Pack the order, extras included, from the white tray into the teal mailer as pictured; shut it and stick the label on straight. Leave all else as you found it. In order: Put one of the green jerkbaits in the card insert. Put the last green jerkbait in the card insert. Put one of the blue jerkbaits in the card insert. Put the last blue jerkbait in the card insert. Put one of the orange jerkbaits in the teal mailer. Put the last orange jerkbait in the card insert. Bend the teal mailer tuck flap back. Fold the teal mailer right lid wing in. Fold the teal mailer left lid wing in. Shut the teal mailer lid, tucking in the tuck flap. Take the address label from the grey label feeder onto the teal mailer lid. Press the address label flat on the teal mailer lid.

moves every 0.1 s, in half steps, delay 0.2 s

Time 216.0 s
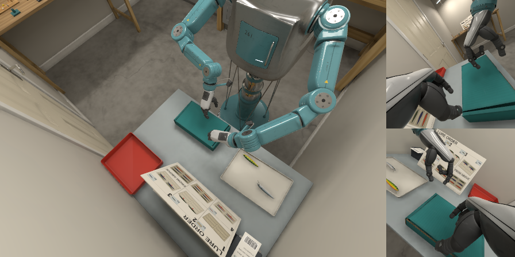C565 R505718371523597495438511422042t515508624i515586625m506544574e473670457 L508714330486597518595518474021t515479624i516428625m506456574e601660341

hold
B501501499
B506506495
B516514487
B527524478
B535532470
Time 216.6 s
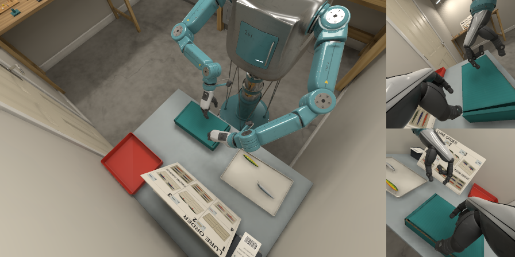C565 R504717370523597495438510423042t515508624i515586625m506544574e473670455 L507714329487598518595518473021t515479624i516428625m506456574e598660337

B540537466
B542538465
B540536466
B535531470
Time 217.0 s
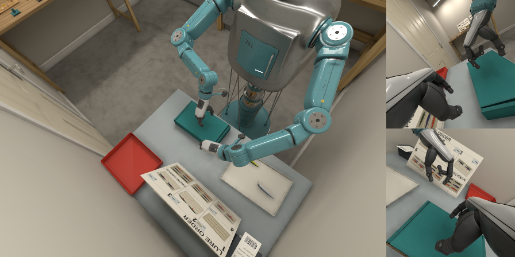C565 R496718355522597493431511429042t515508624i515586625m506544574e472670443 L495714315488597519592518465021t515479624i516428625m506456574e586660313

B526524478
B516514487
hold
hold
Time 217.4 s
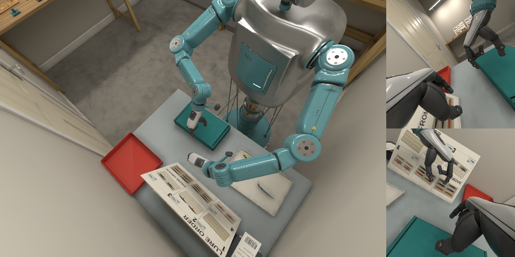C565 R487718343522597492425511435042t515508624i515586625m506544574e471670434 L483714303490597520589518457021t515479624i516428625m506456574e575660296

hold
hold
hold
hold
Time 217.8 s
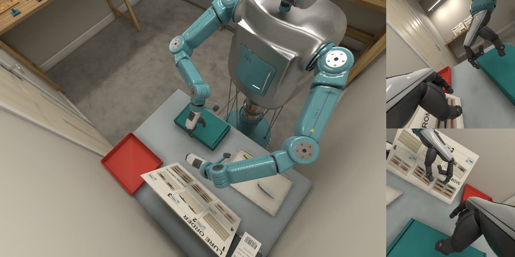C565 R487718344521597491425511435042t515508624i515586625m506544574e471670434 L482714304490597520589518457021t515479624i516428625m506456574e575660297

hold
hold
hold
hold
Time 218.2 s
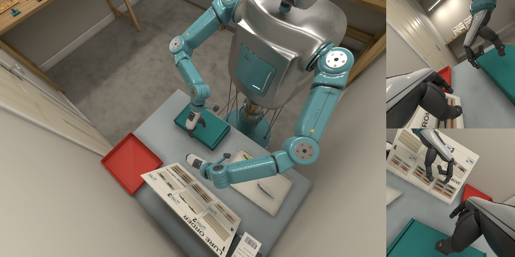C565 R486718344522597491425511435042t515508624i515586625m506544574e471670434 L482714303490597520589518457021t515479624i516428625m506456574e575660297

Le501518507
Le501532513
Le500536517
L500500500e497534518
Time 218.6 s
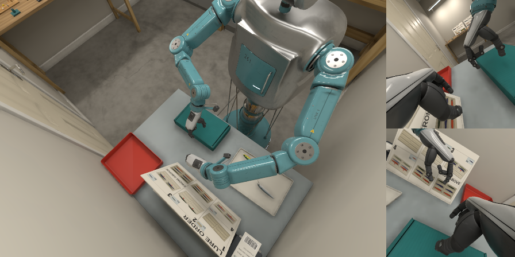C565 R486718344522597491425511435042t515508624i515586625m506544574e471670434 L482714303490597520588518457021t515479624i516428625m506456574e575664298

Le495534522
Le493532523
Le490530524
Le490530526
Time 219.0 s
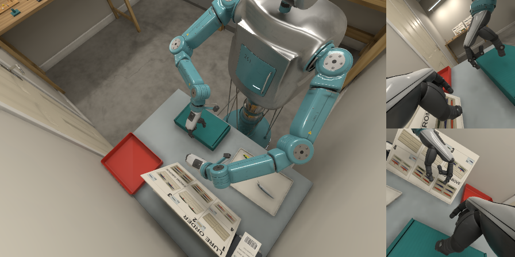C565 R486718343522597491425511435042t515508624i515586625m506544574e471670434 L482714303490597520588518457021t515479624i516428625m506456574e574671302

Le486530529
Le485526531
hold
hold
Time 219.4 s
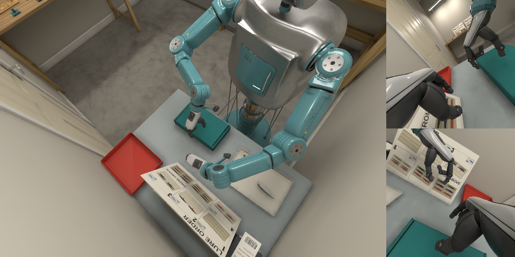C565 R486718344522597491425511435042t515508624i515586625m506544574e471670434 L482714303490597520589518457021t515479624i516428625m506456574e572677308

hold
hold
hold
R493500501498496499500t500505500i500494500 L514500486503492503500t500495500i499503500
R487498501496490500500t500511500i500489500 L531502472503484508500
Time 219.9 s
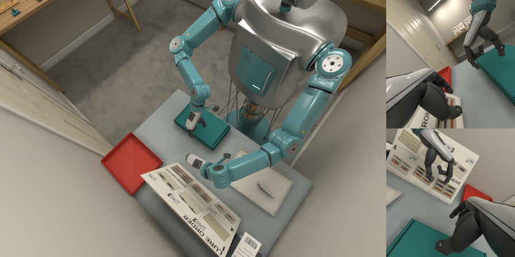C565 R486718343522597491425511435042t515508624i515586625m506544574e471669434 L482714303490598520589518457021t515479624i516428625m506456574e571677309

R478498502493486501500t500512500i500488500 L551504454506474513500i500504500
R471498501491482501500t500510500i500488500 L564504442506466517500t500496500i500504500
R464500503492476499500t500509500i500488500 L580506429506460522500i500504500
R462498504490474498500t500509500i500492500 L591506420505454526500t500497500i500504500e619544516
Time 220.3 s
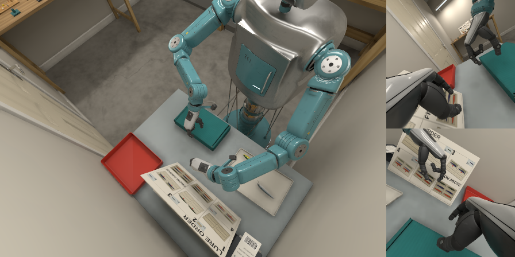C565 R483718344522597489430508429027t515517625i515575625m506544574e469669439 L490714296480596521592525471015t515474624i515431625m506456574e587684307

R457498504487472499500t500509500i500494500 L595506415502450527500t501496499i501505499m500500499e616540528
R457498504487472499500t500502499i500496499 L594506417500450526500t500499500i500501500m499500500e607532535
R457498504488472497500t500510497i501487496m500500498 L593508419498452525500t500495499i501506499m500500499e594526540
R457500504489472496500t500501500i500499500m500500501 L593508419496452526500t501487496i502513496m500500497e579524549
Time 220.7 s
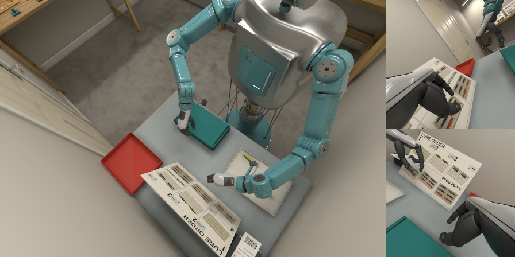C565 R475717344525596487446502416012t515527625i515565626m506544574e467666445 L508715279457590512590543503009t516470624i516436625m506456574e611692312

R455500504489474496500t500509498i501493498m500500499 L593508419492450525500t500499500i500501500m500500501e564524556
R455498504489474496500t501515496i502488496m500500497 L591510418490450524500t500505501i499495501m500500501
R457498504489472496500t500498501i500502501m500500501 L591510420488450523500i498491503
R458498502489472496500t500494502i499508503 L588510421487450521500
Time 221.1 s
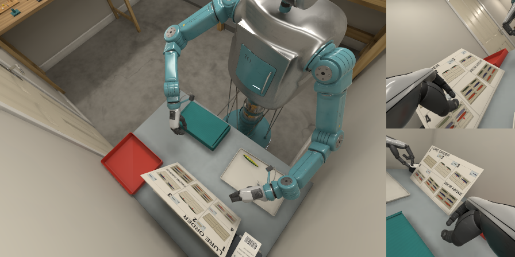C565 R466717345531594484464496407002t515533623i516558624m506544574e465664447 L527716261440580490574560531000t516464622i517442623m506457573e625697323

R461500501491472496500i498511503m500500502 L583510423484452519500
R463498500491474496500 L573514426484456517500
R470500501493478495500 L549522433488464513500
R478500502495484496500 L522526444490474509500
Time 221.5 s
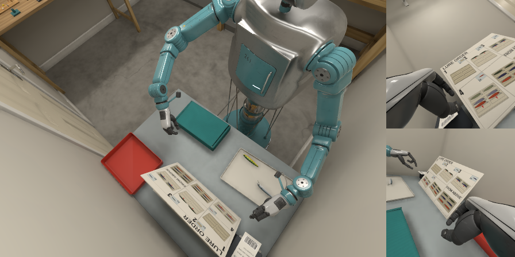C565 R457716346537592484483490402007t515531624i516562625m506544574e467666442 L546716243437567460550574546010t516471624i515436626m506456574e624702333

R485500500496488499500 L500526463494486504500
R489500500496492499500 L489520478497494501500
R496500500 L491510490
hold
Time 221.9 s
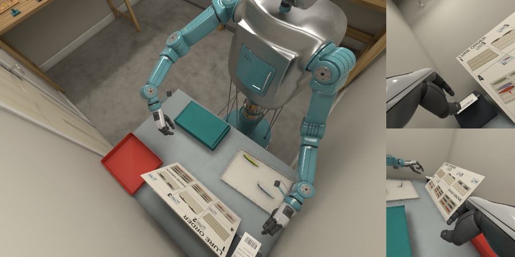C565 R452716346541590485494486401008t516530624i515563625m507544574e469666436 L550721232441561447538579549010t516471624i515436626m506456574e612705334

hold
hold
hold
L486514497500498500500
L475526492
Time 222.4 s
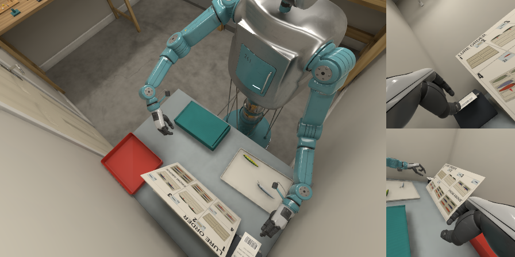C565 R452716346542590485494486401008t516530624i515563625m507544574e469666436 L550722231441561446537579549010t516471624i515436626m506456574e611705333

L470528488
L474524485t500499501i500501500
L476520479t500497500i501505499
L478518474t500499500i500501500
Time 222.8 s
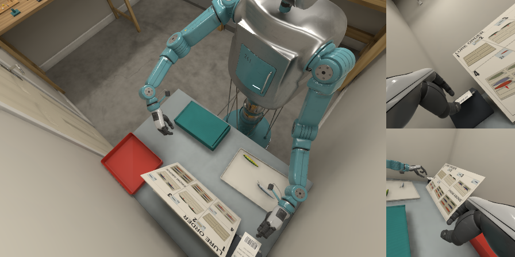C565 R452716346542590485494486401008t516530624i515563625m507544574e469666436 L545727229442561446537579549010t516471624i515436626m506456574e603704331

L480514475
L487510480t500498500i500501500
L494504489t499496500i500505500
hold
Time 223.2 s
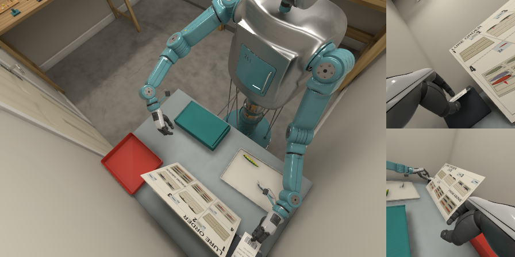C565 R452716346542590485494486401008t516530624i515563625m507544574e469666436 L540730224442560446537579549008t516470624i515438625m506456574e596700325

Lt499496500i500505500
Lt500496500i501505500
Lt500496500i500505500
Lt500496500i500505500
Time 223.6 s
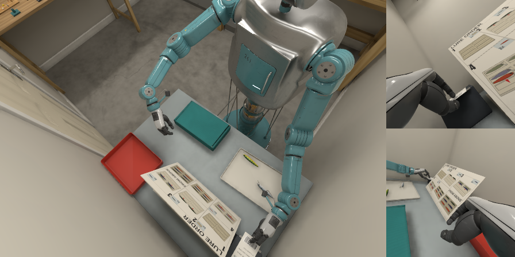C565 R452716346542590485494486401008t516530624i515563625m507544574e469666436 L540730223442561446537579549001t515465624i516443626m506456574e596700324

Lt500495500i500501500
Lt500498500i500502499
L498502499t501495498i501507497
Lt501491497i501509497m500500497
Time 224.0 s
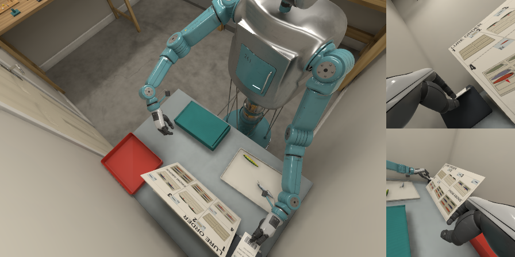C565 R452716346542590485494486401008t516530624i515563625m507544574e469666436 L540730223442561446537579549000t515464625i516446626m506456574e596700325

Lt502487495i502510496
Lm500500497
Lm500500497
Lm500500497
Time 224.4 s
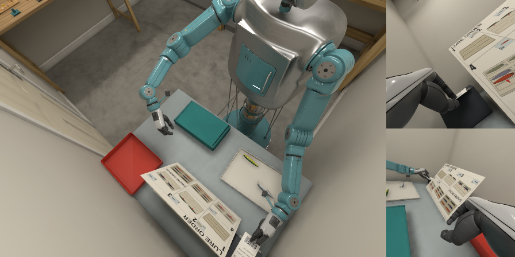C565 R452716346542590485494486401008t516530624i515563625m507544574e469666436 L540730223442560446537579549000t515464625i517449625m506456571e596700324

L499500502m500500497
L499494502t501489497m500500497
L499490502
L499486502501500498500m500500497
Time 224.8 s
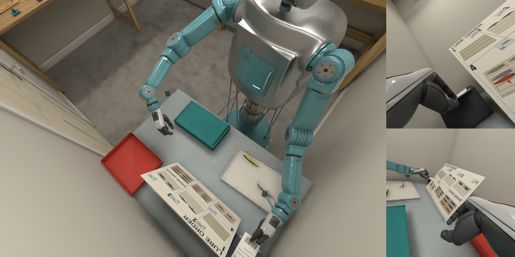C565 R452716346542590485494486401008t516530624i515563625m507544574e469666436 L540729223442560446536579549000t515463624i517449625m506456568e596700325

L499482502
L501476503t502490496m500500497
L502474501
L501472498
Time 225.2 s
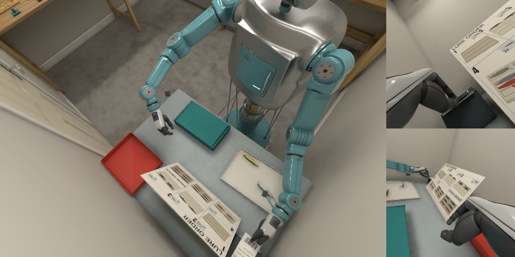C565 R452716346542590485494486401008t516530624i515563625m507544574e469666436 L540726223442561446537579549000t515462624i517452625m506456565e599701326

L501474498t502490497i501504498m500499499
L499474502
L504472506e532502500
L508472507
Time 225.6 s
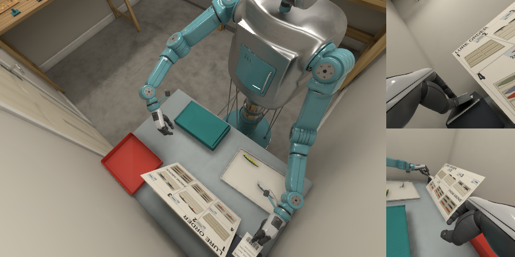C565 R452716346542590485494486401008t516530624i515563625m507544574e469666436 L540720223442561446537579549000t515462624i518452625m506456563e602701326

L514472514
L518470520
L520470525
L522470526
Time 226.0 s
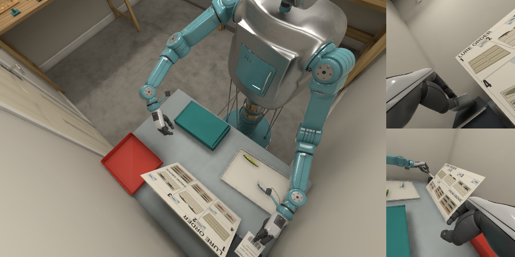C565 R452716346542590485494486401008t516530624i515563625m507544574e469666436 L542714225442561446537579549000t515462624i518452625m506455563e612702326

L515480517
L504492506
hold
hold
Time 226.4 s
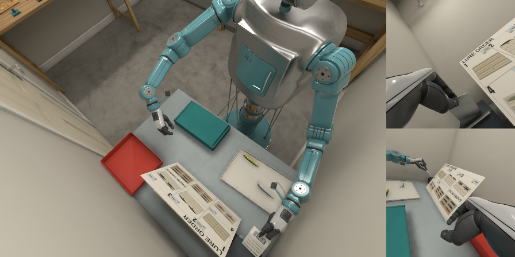C565 R452716346542590485494486401008t516530624i515563625m507544574e469666436 L546709230442561446537579549000t515462624i518452625m506455563e620701328

B499499501
B495494505
B487484514
B478473523
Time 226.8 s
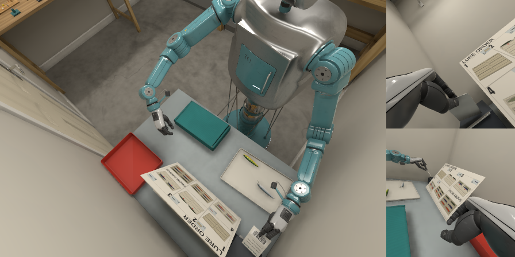C565 R452716346542590485495486401008t516530624i515563625m507544574e469666437 L546710230442561446537579549000t515462624i518452625m506455563e620701329

Lt503489496i500504498 B471464531
B466457537
B463453540
B464454539
